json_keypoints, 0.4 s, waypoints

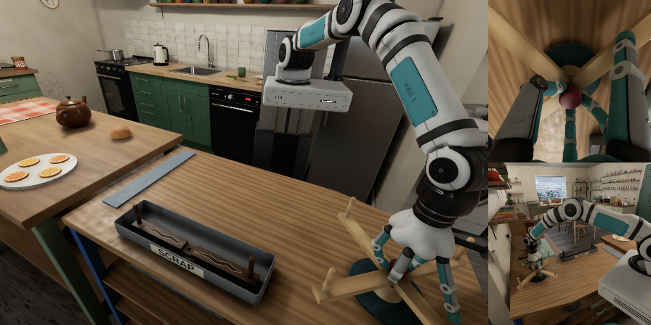R 700 236 84, 0 0 -100, 25 -97 0, 27, tips 0 -22 145, 100 -32 140, 15 17 146, -10 18 145, -89 -29 145. Camera 1040 -64 510, -85 -10 -52, -15 99 4
{"arm": {"points": [700.0, 235.6, 204.1, 694.4, 258.5, 84.0, 706.3, 212.6, 84.1], "thumb": [0.0, -21.7, 144.8], "index": [100.1, -32.3, 139.9], "middle": [15.0, 17.1, 145.6], "ring": [-10.4, 17.8, 144.6], "little": [-89.0, -28.6, 144.9]}}

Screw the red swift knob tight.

{"arm": {"points": [699.5, 235.9, 204.9, 708.4, 249.5, 84.9, 690.0, 222.7, 84.9], "thumb": [0.0, -4.9, 135.5], "index": [99.9, -32.2, 140.4], "middle": [2.5, 4.2, 136.1], "ring": [-2.7, 5.1, 136.6], "little": [-89.4, -29.0, 144.9]}}
